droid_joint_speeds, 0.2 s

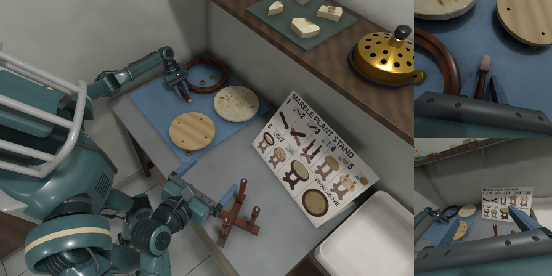R joints 50 58 -7 142 -107 73 31, 407 -175 442, 78 55 -29, 58 -82 1, 110. L joints 30 48 -6 53 79 -92 87, 485 473 24, 20 -54 -82, -94 -33 -1, 33. Torso joints 403. Base. Camera 301 -471 1073, 17 53 -83, 95 -31 -1

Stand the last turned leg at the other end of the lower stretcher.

[0.00, 0.00, 0.00, 0.00, 0.00, 0.00, 0.00, 0.00, -0.01, 0.00, 0.00, 0.01, 0.01, 0.00, 0.01, 1.00, 0.000, 0.000, 0.000, 0.00]
